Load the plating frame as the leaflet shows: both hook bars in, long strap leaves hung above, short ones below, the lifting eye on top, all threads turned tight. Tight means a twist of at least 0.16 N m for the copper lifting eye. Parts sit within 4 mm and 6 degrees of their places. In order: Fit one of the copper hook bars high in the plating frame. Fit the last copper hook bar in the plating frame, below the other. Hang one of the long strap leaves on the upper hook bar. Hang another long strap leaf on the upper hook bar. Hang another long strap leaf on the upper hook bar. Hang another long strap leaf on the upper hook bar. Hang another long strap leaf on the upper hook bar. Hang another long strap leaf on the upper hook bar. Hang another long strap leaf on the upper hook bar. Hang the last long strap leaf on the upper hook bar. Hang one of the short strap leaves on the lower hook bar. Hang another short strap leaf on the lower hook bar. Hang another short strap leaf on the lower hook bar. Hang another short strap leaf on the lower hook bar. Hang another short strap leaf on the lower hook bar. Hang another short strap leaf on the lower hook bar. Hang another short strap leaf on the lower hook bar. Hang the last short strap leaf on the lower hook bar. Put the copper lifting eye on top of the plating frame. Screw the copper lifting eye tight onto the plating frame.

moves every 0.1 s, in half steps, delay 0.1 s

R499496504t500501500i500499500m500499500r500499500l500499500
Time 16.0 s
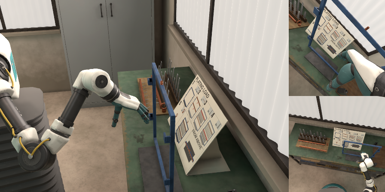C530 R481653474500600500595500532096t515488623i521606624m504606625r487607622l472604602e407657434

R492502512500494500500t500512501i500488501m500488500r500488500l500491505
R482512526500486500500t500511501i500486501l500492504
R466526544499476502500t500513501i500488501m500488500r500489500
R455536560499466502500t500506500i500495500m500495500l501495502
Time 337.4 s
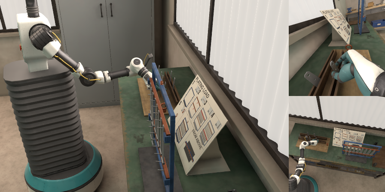C530 R524706637576565505508498400010t515528624i516563626m506544571r490540563l479539557e409685641

R491494502
R489484501
R492464500m500500499r499501499
R492436500
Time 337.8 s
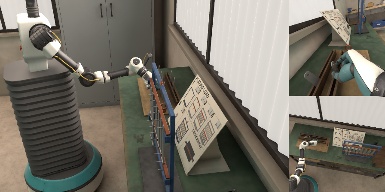C530 R523705637575565505508498400010t515528624i515563626m506544569r490540561l478540555e408686641

R487412500
R475398494
R461390484
R455410455501500496500
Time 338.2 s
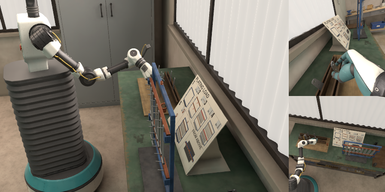C530 R520688636576565505508498400010t515528624i515563626m506544568r490541560l478540555e408685642

R462444418500500494500
R471476389500500492500
R477490376500500492500
R477492376501500490500
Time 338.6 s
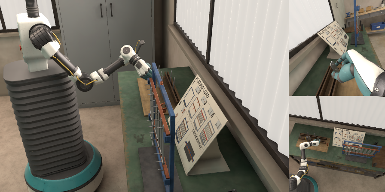C530 R513679620578562506508499400010t515528624i515563626m506544568r490541560l478540555e406689631

R476490378499500489500
R477490382498500491500
R478492385500500492500
R481492403500500494500
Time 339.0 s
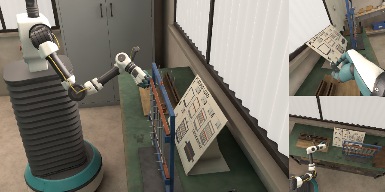C530 R510678599582558506509498400010t515528624i515563626m506544568r490541560l478540555e400690604

R484494426500500494500
R489492459
R494496484
hold
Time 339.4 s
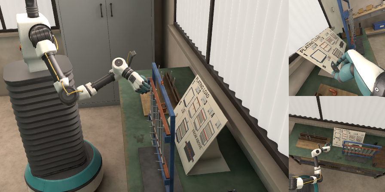C530 R507677583584554507509498400010t514528624i515563626m506544568r490541560l478540555e395684582

hold
R498496501
hold
hold
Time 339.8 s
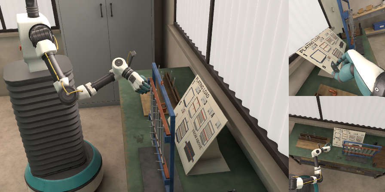C530 R507677583584554506509498400010t514528624i515563626m506544568r490541560l478540555e394683582

hold
B497498500
B492494500
B486489500
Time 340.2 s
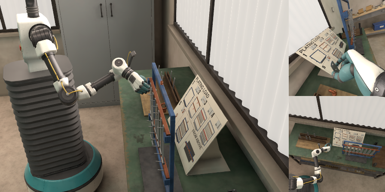C530 R507677582584554506509498400010t514528624i515563626m506544568r490541560l478540555e394683581

Rt502506499 B480484500
B475480500
B471477500
B468474500
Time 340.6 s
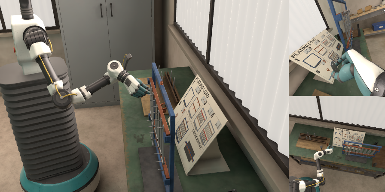C530 R501677572584554506509498400010t515528625i515563626m506544568r490541560l478540555e389683571

B465472500
B463471500
B462470499
B463470499
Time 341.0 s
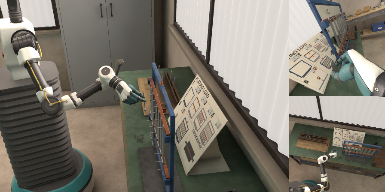C530 R493677557584554506509498400010t516528625i515563626m506544568r490541560l478540555e380683556

B464471500
B466473500
B468475500
B472478500
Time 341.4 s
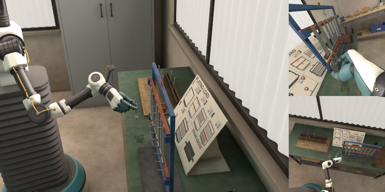C530 R482677538584554506508498400010t516528625i515563626m506544568r490541560l478540555e370683539

B477481500
B482486500
B488490500
R500496506500500500500 B494495500
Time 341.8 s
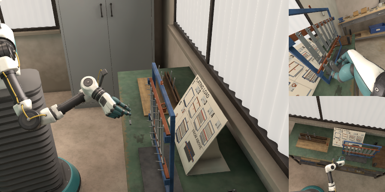C530 R476677528584554506509498400010t516528625i515563626m506544568r490541560l478540555e364683527

hold
R503498505
hold
Rt500506499
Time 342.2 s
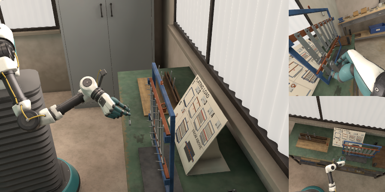C530 R475677527584554506509498400010t516528625i515563626m506544568r490541560l478540555e363684526

hold
hold
R498496501
hold
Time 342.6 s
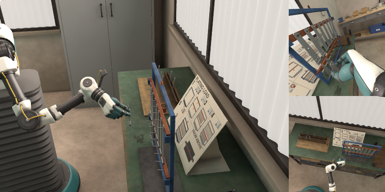C530 R475677527584554506509499400010t515528625i515563626m506544568r490541560l478540555e363683526

hold
R507504483
R519514466
R530524442
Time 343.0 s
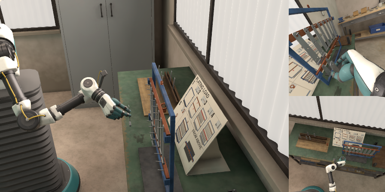C530 R477678525584554506509499400010t515528625i515563626m506544568r490541560l478540555e363683525

R537530432
R539532424
R541532425
R541530425500500500500
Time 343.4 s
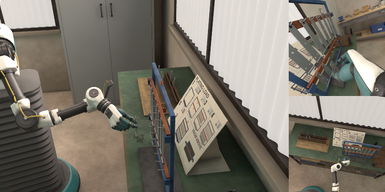C530 R484685511584554507509499400010t515528625i515563626m506544568r490541560l478540555e364678520

R543530427
R540524449
R538518476
R528508496
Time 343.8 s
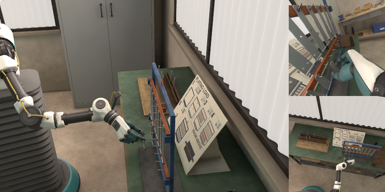C530 R493691499584554507509499400010t515528625i515563626m506544568r490541560l478540555e370676521

R514500502
R501496502
hold
hold
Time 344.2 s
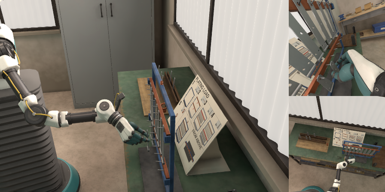C530 R496692499584554507509499400010t515528625i515563626m506544568r490541560l478540555e373676525

hold
hold
hold
hold
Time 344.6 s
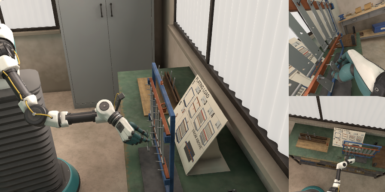C530 R496692499584554507509499400010t515528625i515563626m506544568r490541560l478540555e373676525

R503494503500498500500
R511494505
R515496507
R513498504
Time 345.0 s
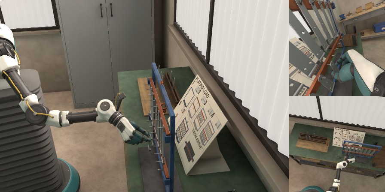C530 R498692499584554507510499400010t515528625i515563626m506544568r490541560l478540555e375676526

R511500503
R511498503
hold
hold
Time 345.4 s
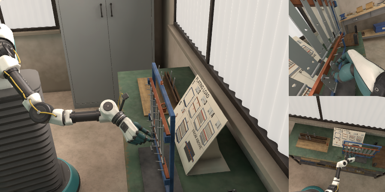C530 R501693500584555507510499400010t515528625i515563626m506544568r490541560l478540555e378676529

hold
R508500500
R518502501
R515502505
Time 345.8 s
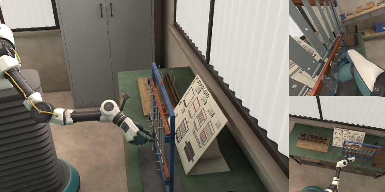C530 R502693500584555507510499400010t515528625i515563626m506544568r490541560l478540555e379676530

hold
hold
hold
hold
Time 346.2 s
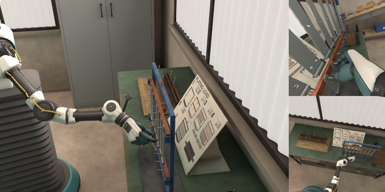C530 R503694500584555507510499400010t515528625i515563626m506544568r490541560l478540555e381675533

R498494501
hold
hold
Rt500505499i500496499
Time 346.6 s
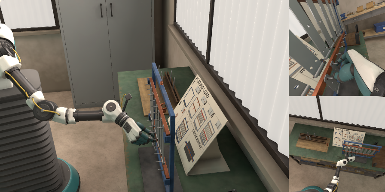C530 R504694500584554507510499400010t515528625i515563626m506544568r490541560l478540555e381675533

Rt500502500i500499500
Rt500499500i500501500
Rt500497500i500503500
Rt500495500i500505500
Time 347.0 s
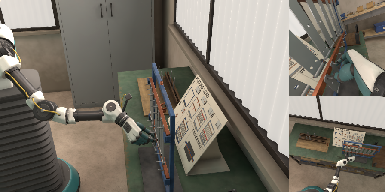C530 R503694500584554507510499400012t515527625i515565626m506544568r490541560l478540555e381675533

Rt501495500i500506500m500500502r500500502l500500502
Rt501498499i500504499
Ri499501499m500500502r500500503
R494496500t500501500m500500502l500500502
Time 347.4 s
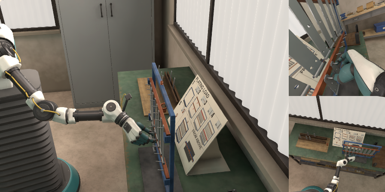C530 R503694500584554507510499400018t515523624i515570625m507544570r490541562l478540557e381675533

R478492498i500499500m500500502r500500502
R457490496m500500502r500500502
R436484498m500500502
R426484509m500500502l501499501
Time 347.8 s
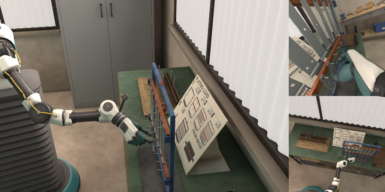C530 R499693500584554507509499400017t515524625i515569625m507543572r490541565l478540558e377676529

R441484543499500502500m500500502r500499501
R464488579499500504500
R481490607500500506500
R486490615500500506500
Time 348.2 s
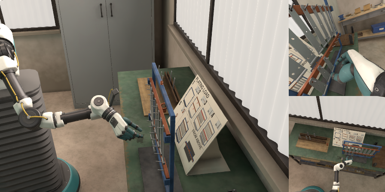C530 R488691509583556507509498400017t515524625i515569625m507543574r490540566l479539559e368679522

R488490617
R485490619499500504500
R483490618498500506500
R483488618500500506500
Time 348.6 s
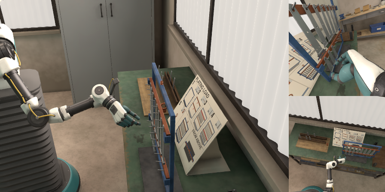C530 R486690532581559506509498400017t515524625i515569625m507543574r490540566l479539559e369687538

R486488617500500506500
R486488617
R486490617499500504500
R484492616498500506500
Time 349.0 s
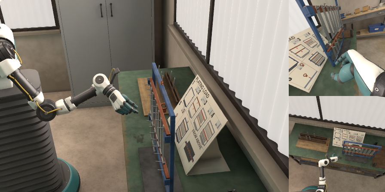C530 R483689554578562506509498400017t515524625i515569625m507543574r490540566l479539559e371691560

R484490616500500506500
R484490610501500504500
R487490586501500504500
R490494560
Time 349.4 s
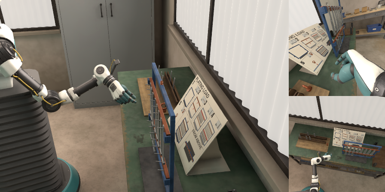C530 R480687576576565505508498400017t515524625i515569625m507543574r490540566l479539559e370690581

R495494532
hold
hold
hold
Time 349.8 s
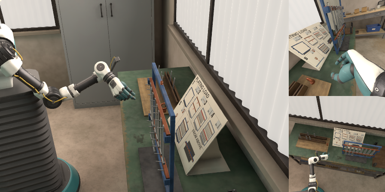C530 R480687582575566505508499400017t515524625i515569625m507543574r490540566l479539559e370689587

hold
hold
B504504500
B510512500
B517520500
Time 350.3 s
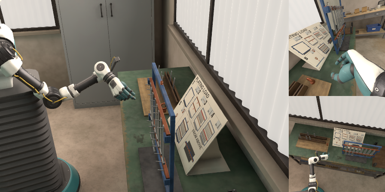C530 R480687582575566506509499400017t515524625i515569625m507543574r490540566l479539559e370689588

B524528500
B531535500
B536541500
B540546500
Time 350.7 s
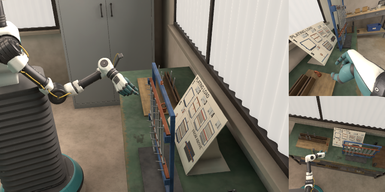C530 R483687593575565506509499400017t515524625i515569625m507543574r490540566l479539559e375689602

B542548500
B545550499
B545551499
B544551500
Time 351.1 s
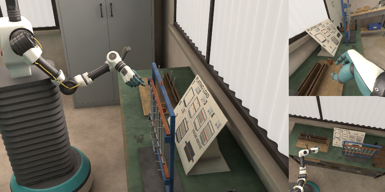C530 R493687622575566506509499400017t515524625i515569625m507543574r490540566l479539559e384689627

B541548500
B539545500
B535539500
B529533500
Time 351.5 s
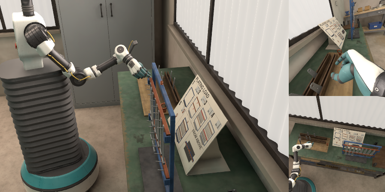C530 R502687647575566505508499400017t515524625i515569625m507543574r490540566l479539559e393689653

B523526500
B516519500
B508510500
hold
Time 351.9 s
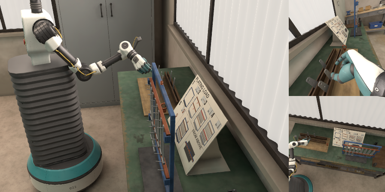C530 R507687661575566505508499400017t515524625i515569625m507543574r490540566l479539559e398689667

hold
hold
hold
hold
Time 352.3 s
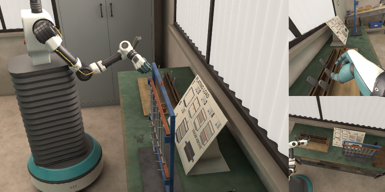C530 R507687662575565506508499400017t515524625i515569625m507543574r490540566l479539559e398689668

hold
hold
hold
hold
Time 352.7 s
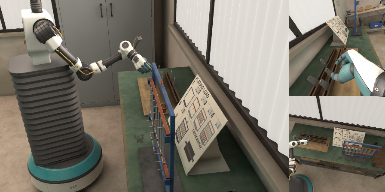C530 R508687663575566506508499400017t515524625i515569625m507543574r490540566l479539559e398689669

R506520500t500496500i500504500
R518544501
R535568500
R548572502
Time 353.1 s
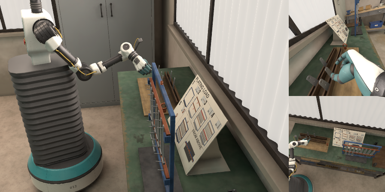C530 R509691663575566505508499400021t515521625i515572625m507543574r490540566l479539559e398689668

R551564503
R545544503
R529522502
R512510502
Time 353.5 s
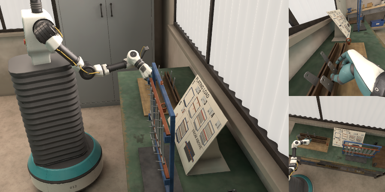C530 R519704663575566505508499400023t515520625i515573625m507543574r490540566l479539559e404686667

hold
hold
hold
R499496502
hold
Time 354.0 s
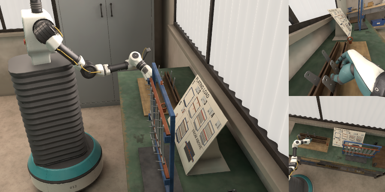C530 R521706663575565506508499400023t515520625i515573625m507543574r490540566l479539559e406685667

hold
hold
R498496499498500499500t500508500i500494500
Rt500512500i500488500
Rt500504499i500498500
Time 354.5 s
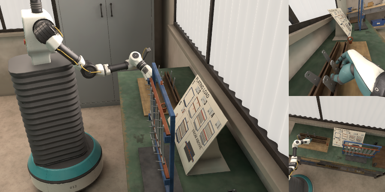C530 R521706663575566505508498400021t515521625i515572625m507543574r490540566l479539559e406684667

R498494501t500506499i500495499m500500498r500500498l500500499
Rt500502499m499500500r501500500l501500500
Rt500505499i500493499m500500498r500500498l500500499
Rm500500497r500501498l500500498
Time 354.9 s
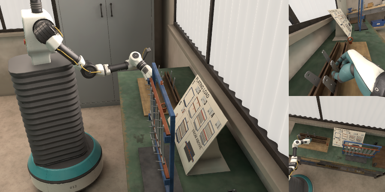C530 R521706663575565505508498400010t515529624i515565625m506543573r490540565l479539559e406684667

Rr500500497
Ri501496499m500500497r500500497l501500498
Rr500501498l501501498
Rm500500498r500501498
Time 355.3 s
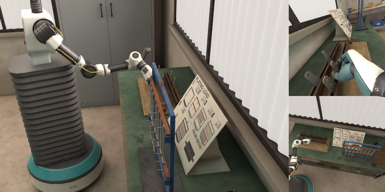C530 R521706663575565505508498400010t515529624i515564625m507544570r490540562l479539556e406684667

R496496501
R492496500
R490486499
R492468500
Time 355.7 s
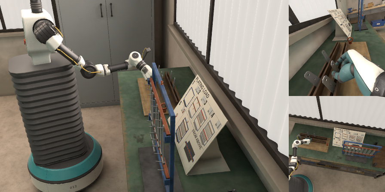C530 R521706663575566505508498400010t515529624i516564625m507544568r490541561l479540555e405685667

R491442502
R491420502
R480404498
R467396492
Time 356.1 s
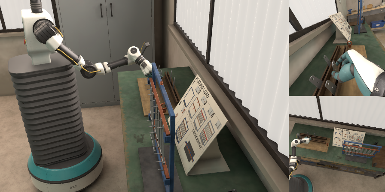C530 R519697663575565505509498400010t515529624i516564625m507544568r490541561l479540555e405685667

R457408470
R461436436501500496500
R465466406500500494500
R473482389500500494500
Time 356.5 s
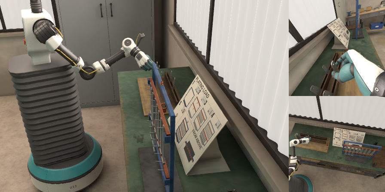C530 R512680655576564506509498400010t515529624i516564625m507544568r490541561l479540555e404686665

R475490388500500494500
R478492387500500494500
R475494388500500494500
R476492386500502494500
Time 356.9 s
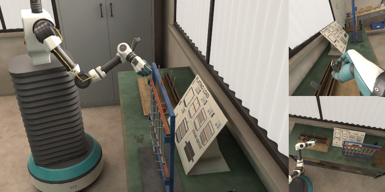C530 R508678632579561506509498400010t515529624i516564625m507544568r490541561l479540555e400690643

R476492386500502494500
R478492387500500492500
R476494391
R477494395500500494500
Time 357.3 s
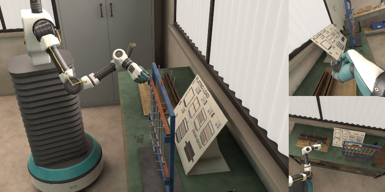C530 R504678610582557506509498400010t515529624i516564625m507544568r490541561l479540555e394686614

R480492413
R485492437501500496500t502504499i500496499l500500499
R492492464
R496496486
